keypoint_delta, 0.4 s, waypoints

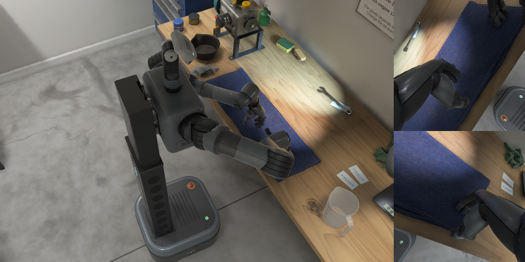R 351 1544 979, -35 93 -14, 87 38 31, 51, tips 17 13 123, 27 80 125, 6 80 124, -16 80 121. L 249 1515 1195, -37 93 -3, -93 -37 -8, 50, tips 17 -14 123, 27 -80 125, 6 -80 125, -16 -80 121. Base. Camera 1577, -1 80 61, 100 2 0

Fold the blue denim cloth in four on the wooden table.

R499503500504501501497498498t500500500i500500500m500500500r500500501 L500500500496498499504502500t500500500i500500500m500500499r500500500 B500500500
